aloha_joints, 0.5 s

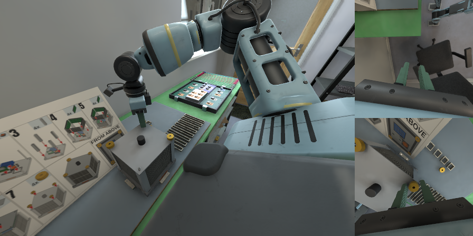R joints -10 138 37 105 122 -69 167, 500 -291 975, 0 0 -100, 80 -61 0, 33. L joints 151 79 -85 122 116 -116 126, 346 381 1083, 0 0 -100, -97 25 0, 26. Torso joints 364. Base. Head -55 38. Camera 178 -71 1278, 45 -65 -62, -82 -57 0
[2.639, 1.371, -1.482, 2.137, 2.028, -2.018, 2.194, 0.23, -0.183, 2.412, 0.645, 1.826, 2.126, -1.210, 2.920, 0.30, 0.364, 0.000, 0.000, 0.000, -0.966, 0.666]

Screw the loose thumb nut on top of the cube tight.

[2.641, 1.370, -1.481, 2.135, 2.029, -2.020, 2.194, 0.23, -0.273, 2.335, 0.797, 1.825, 2.034, -1.308, 1.960, 0.30, 0.363, 0.000, 0.000, 0.000, -0.965, 0.666]
